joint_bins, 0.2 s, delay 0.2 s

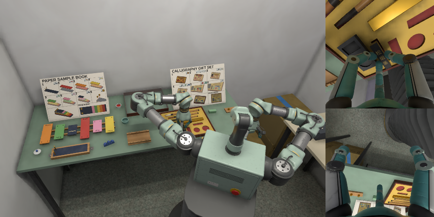R joints 97 28 -83 124 -118 117 130, 371 -80 110, 0 0 -100, -32 95 0, 142, tips 0 -82 147, 71 41 147, -71 41 147. L joints 109 69 -110 132 -116 100 -24, 351 317 47, -2 -2 -100, 58 -81 0, 19, tips 0 21 146, 12 -9 144, -13 -9 145. Torso joints 267. Base. Camera -673 73 1159, 69 26 -67, 37 -93 1

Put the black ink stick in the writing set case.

128 128 128 128 128 128 128 255 128 128 128 128 128 128 128 128 128 124 128 127 128 126 124 130 7 128 128 128 128 128 128 128 128 128 128 128 128 128
